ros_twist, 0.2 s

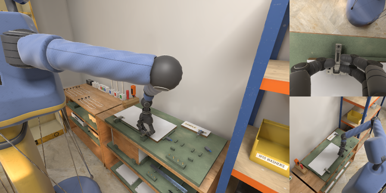R 620 -291 69, 0 5 -100, -21 98 5, 9, tips 0 -17 158, 15 15 160, -15 14 160. Base. Camera 134 -1008 751, 51 76 -40, 83 -56 -1

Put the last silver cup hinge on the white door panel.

twist: {linear: {x: 0.001, y: 0.002, z: -0.036}, angular: {x: 0.00, y: 0.00, z: 0.00}}
gripper: {position: 0.000}
thumb: {thumb_x: 0.000, thumb_y: 0.000, thumb_z: 0.000}
index: {index_x: 0.000, index_y: 0.000, index_z: 0.000}
middle: {middle_x: 0.000, middle_y: 0.000, middle_z: 0.000}
cmd_vel: {linear: {x: 0.000, y: 0.000}, angular: {z: 0.00}}
